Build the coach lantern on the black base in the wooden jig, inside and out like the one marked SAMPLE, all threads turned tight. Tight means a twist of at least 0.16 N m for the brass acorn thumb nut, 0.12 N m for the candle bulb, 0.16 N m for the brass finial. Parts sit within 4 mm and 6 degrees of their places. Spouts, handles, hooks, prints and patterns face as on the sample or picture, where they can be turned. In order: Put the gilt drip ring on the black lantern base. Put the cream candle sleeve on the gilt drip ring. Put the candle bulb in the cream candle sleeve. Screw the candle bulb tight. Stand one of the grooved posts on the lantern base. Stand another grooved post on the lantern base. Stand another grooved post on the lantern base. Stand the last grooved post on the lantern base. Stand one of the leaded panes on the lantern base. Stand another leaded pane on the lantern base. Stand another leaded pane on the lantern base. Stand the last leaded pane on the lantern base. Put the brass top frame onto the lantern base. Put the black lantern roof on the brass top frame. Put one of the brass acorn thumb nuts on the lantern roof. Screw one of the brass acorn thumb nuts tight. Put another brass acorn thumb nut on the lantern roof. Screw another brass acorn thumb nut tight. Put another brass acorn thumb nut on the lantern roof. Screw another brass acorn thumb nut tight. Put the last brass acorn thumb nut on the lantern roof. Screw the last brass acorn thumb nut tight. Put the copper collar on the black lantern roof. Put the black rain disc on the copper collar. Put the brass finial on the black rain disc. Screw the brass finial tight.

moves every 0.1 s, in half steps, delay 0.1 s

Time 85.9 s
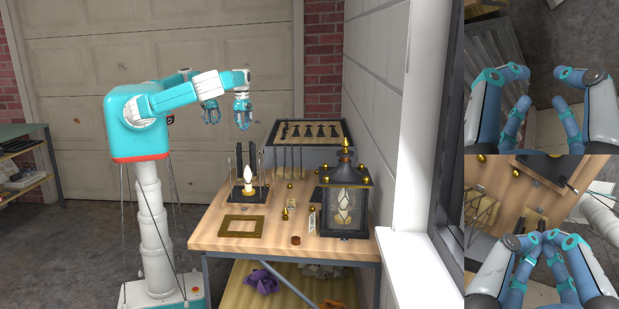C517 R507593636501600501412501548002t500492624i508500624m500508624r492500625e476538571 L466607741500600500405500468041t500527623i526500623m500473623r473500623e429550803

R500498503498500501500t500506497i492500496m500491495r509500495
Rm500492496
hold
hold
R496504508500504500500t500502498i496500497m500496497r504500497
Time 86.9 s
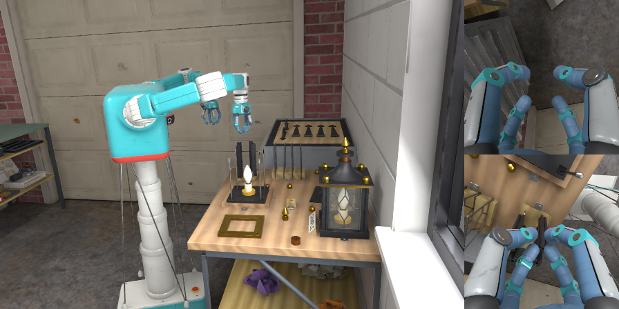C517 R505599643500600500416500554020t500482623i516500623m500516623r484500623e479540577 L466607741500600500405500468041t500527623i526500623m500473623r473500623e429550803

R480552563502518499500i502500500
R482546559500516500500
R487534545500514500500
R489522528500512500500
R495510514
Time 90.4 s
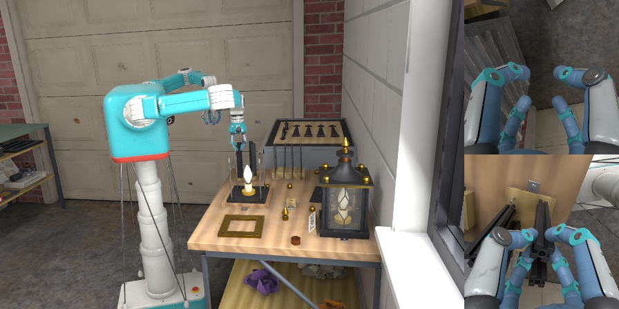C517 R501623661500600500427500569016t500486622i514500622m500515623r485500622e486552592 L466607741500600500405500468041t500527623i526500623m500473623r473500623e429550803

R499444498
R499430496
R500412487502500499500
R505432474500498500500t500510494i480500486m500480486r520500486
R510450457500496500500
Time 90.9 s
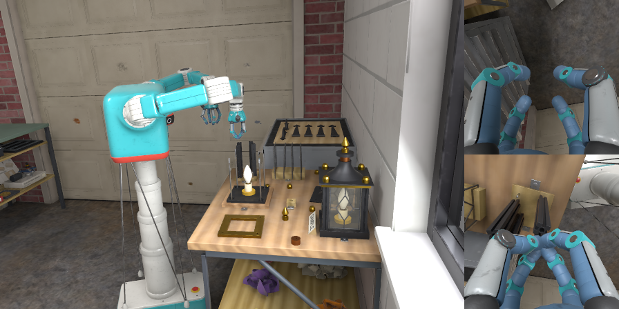C517 R501607659501600501427500568000t500495617i506500618m500505618r493500618e484545590 L466607741500600500405500468041t500527623i526500623m500473623r473500623e429550803

R514458442500494500500t500494506i503500505m500504505r496500505
R516454425500494500500t500495506m500503505r497500505
R521454411500494500500t500497504i501500503m500501503r499500503
R523456405498496501500t500502501i496500500m500497501r503500501e465478431
R516470432498496501500t500505500i495500500m500495500r505500500
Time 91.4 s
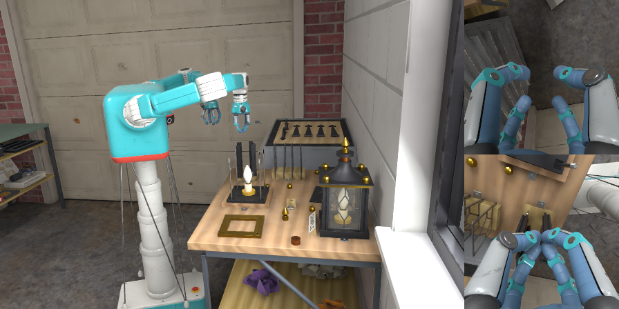C517 R506596640500600501424500565004t500490623i509500623m500508623r490500623e479540575 L466607741500600500405500468041t500527623i526500623m500473623r473500623e429550803

Rt500505500i494500500m500495500r505500500
R499496498t500505500m500495499r506500499
Rt500505497i491500496m500491496r508500496
Rt500506497i490500495m500490495r509500495
R497498500
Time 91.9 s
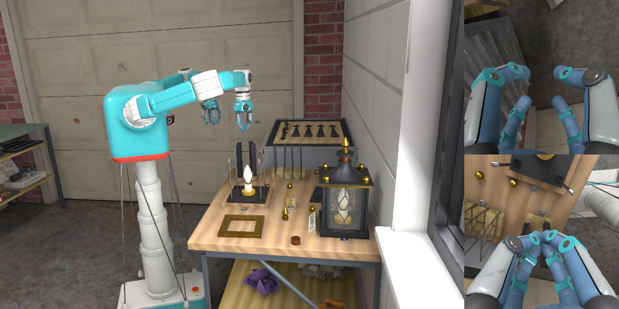C517 R508593634500600500423500563000t500493624i507500625m500507625r493500624e475538570 L466607741500600500405500468041t500527623i526500623m500473623r473500623e429550803

R496504511t500501498i497500497m500497497r503500497
R493512528t500492499i507500498m500508499r493500499
R491522547t500485499i514500498m500515498r486500499
R487530562i514500499m500514499r486500500
R486538574m500511500
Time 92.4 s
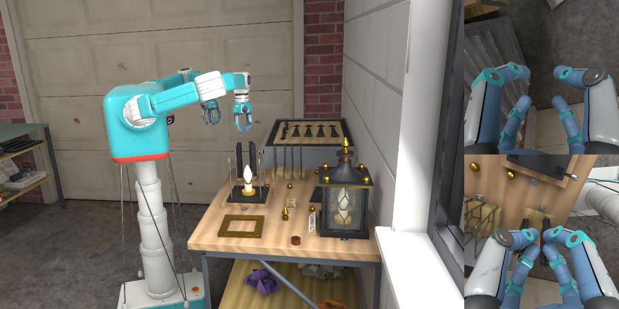C517 R506597641500600500423500563017t500484623i514500623m500514623r485500623e478539574 L466607741500600500405500468041t500527623i526500623m500473623r473500623e429550803

R485540579r495500500
R486542581500498500500
R486540581
R486536574
R486530564
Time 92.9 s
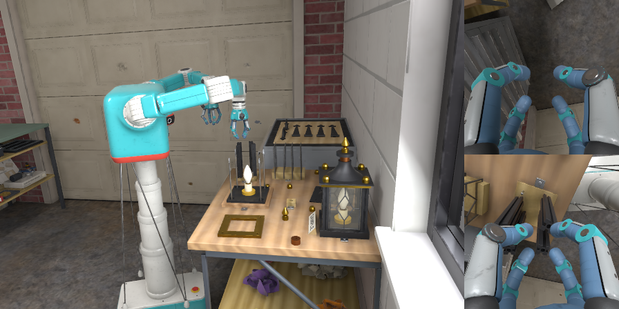C517 R503609663500600500422500563031t500478623i522500623m500522623r478500623e484545592 L466607741500600500405500468041t500527623i526500623m500473623r473500623e429550803

R489524548
R493514530
R497506512
R497500502
hold
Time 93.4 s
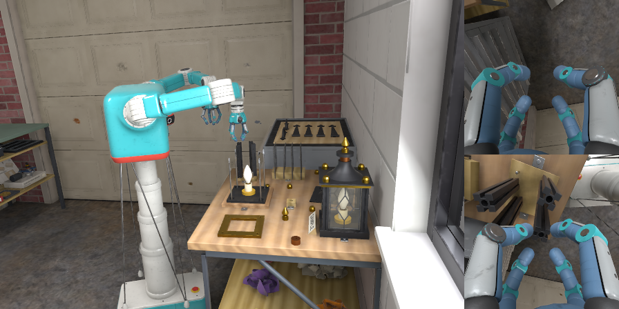C517 R502614672500600500422500563031t500478623i522500623m500522623r478500623e486548603 L466607741500600500405500468041t500527623i526500623m500473623r473500623e429550803

hold
R500510500
R501522502
R498530501
R498528501
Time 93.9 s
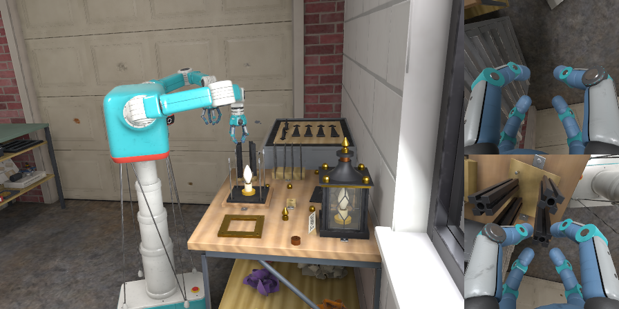C517 R502617672500600500422500563031t500478623i522500623m500522623r478500623e486550603 L466607741500600500405500468041t500527623i526500623m500473623r473500623e429550803

R497524500
R497516500
R497506500
hold
hold
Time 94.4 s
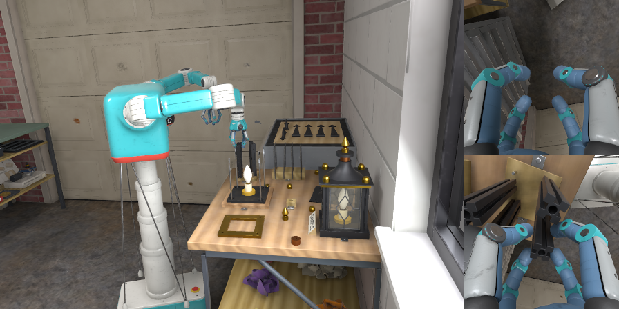C517 R502622672500600500422500563031t500478623i522500623m500522623r478500623e487553604 L466607741500600500405500468041t500527623i526500623m500473623r473500623e429550803

Rt500505500i495500500m500495500r505500500
hold
Rt500505500i495500500m500495500
Rt500505500i495500500m500495500r505500500
Rt500505500i495500500m500494500r505500500
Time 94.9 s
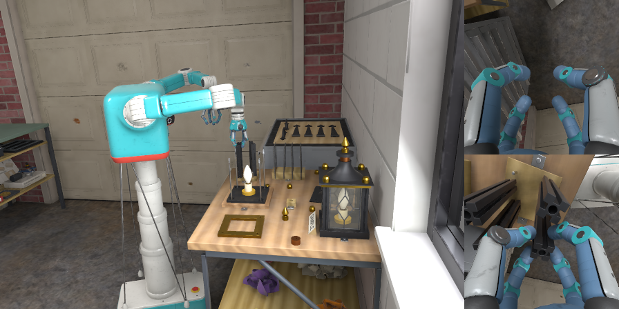C517 R502622672500600500422500563022t500483623i518500623m500518623r482500623e487553604 L466607741500600500405500468041t500527623i526500623m500473623r473500623e429550803

Rt500500499i494500500m500499500r505500500
Rt500504498i493500497m500493497r507500497
Rt500513493i482500489m500481489r518500489
Rt500520488i472500480m500471480r528500480
Rt500520487i472500479m500471479r529500479
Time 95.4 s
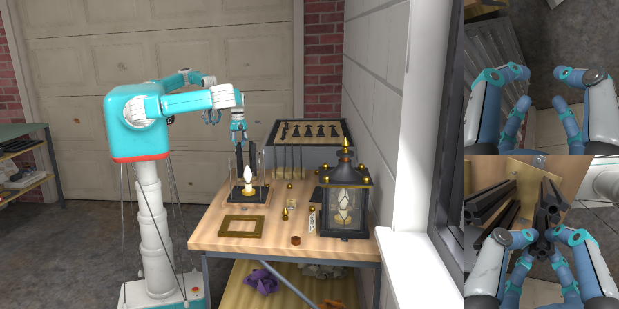C517 R502622672500600500422500563014t500487622i513500622m500514622r486500623e487553603 L466607741500600500405500468041t500527623i526500623m500473623r473500623e429550803

hold
Ri473500481m500473482
hold
Rt500519488
hold
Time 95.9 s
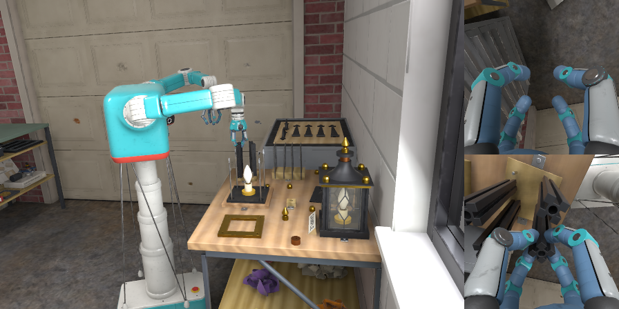C517 R502622672500600500422500563012t500487622i513500622m500513622r487500622e487553603 L466607741500600500405500468041t500527623i526500623m500473623r473500623e429550803

hold
R500482500
R499466498
R497454500502502499500
R497446500500504500500
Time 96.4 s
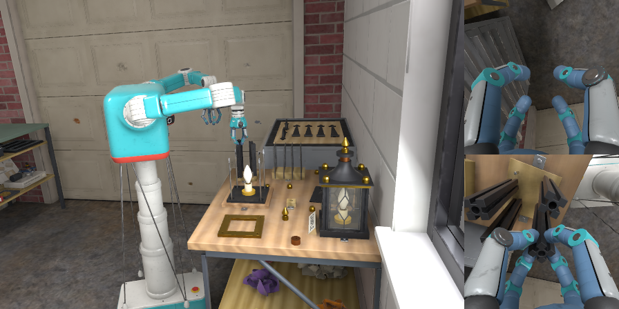C517 R502618672500600500422500563012t500487622i513500622m500513622r487500622e486551603 L466607741500600500405500468041t500527623i526500623m500473623r473500623e429550803

R497428500500510500500
R499410498500518500500
R497400500500522500500
R497398500500524500500
R499410496500524500500
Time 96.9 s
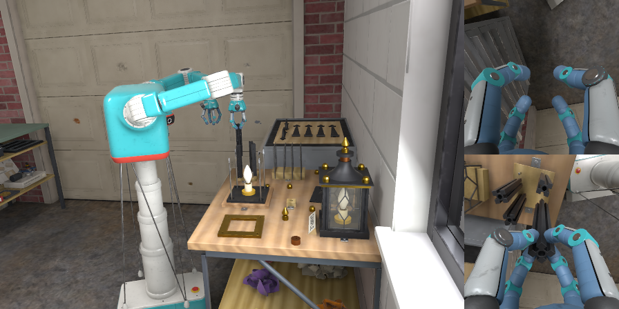C517 R502597672500600500432500573012t500487622i513500622m500513622r487500622e484541602 L466607741500600500405500468041t500527623i526500623m500473623r473500623e429550803

R502424489498524501500
R503436480498522501500
R504446472500522500500
R505456461500524500500
R506464452500524500500
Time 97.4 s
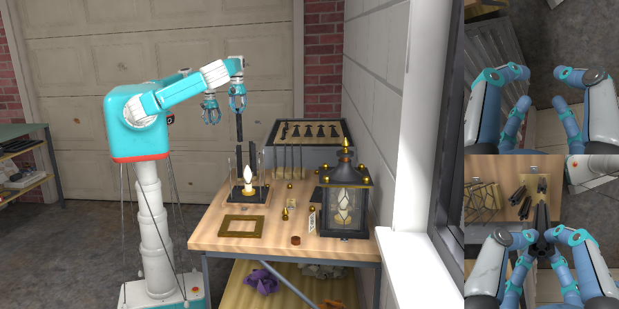C517 R503579667500600500449500586012t500487622i513500622m500513622r487500622e481531600 L466607741500600500405500468041t500527623i526500623m500473623r473500623e429550803

R510472444499524498500
R512480433497524500500
R515488418498522501500
R519494405500522500500e477496424
R520494397500524500500
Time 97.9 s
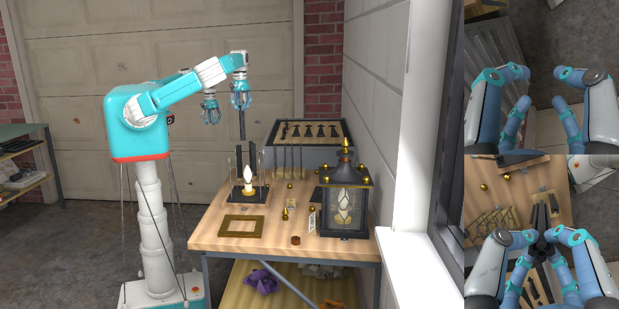C517 R507574649500600499469500595012t500487622i513500622m500513622r487500622e478528586 L466607741500600500405500468041t500527623i526500623m500473623r473500623e429550803

R521492396500524500500i473499481r527499480
R521492396500524500500i473499481r527499480
R521492396500522500500i473499481r527499480
R521494396498522501500i473499481r527499480
R520494397498524501500i473499481r527499480
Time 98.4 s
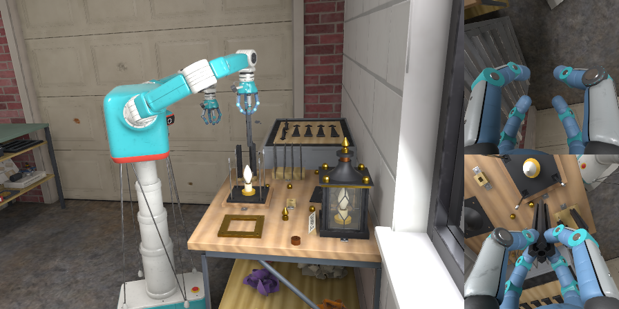C517 R513573621499600500491500600012t500487622i513500622m500513622r487500622e470529566 L466607741500600500405500468041t500527623i526500623m500473623r473500623e429550803

R520492397499524498500i473499481r527499480
R521492399499524498500i473498481r527498481
R520492407500522500500i473498481r527498480
R515494423500522500500i473498481r527498480
R510494444497520500500i473498481r527498480
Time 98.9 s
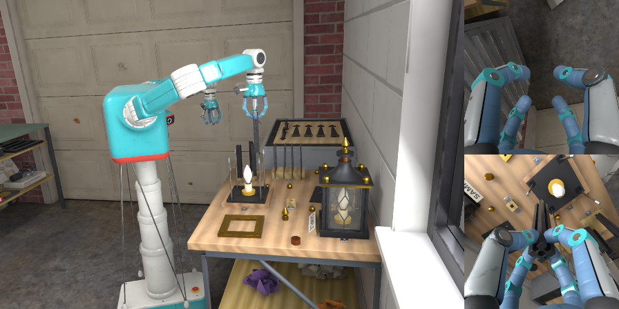C517 R518572594499600500513500599012t500487622i513500622m500513622r487500622e462532554 L466607741500600500405500468041t500527623i526500623m500473623r473500623e429550803

R506494465497514500500i473498481r527498480
R502496483500508500500i473498481r527498480
Ri473498481r527498480
Ri473498481m499474482r527498480
Ri473498481m499474482r527498480
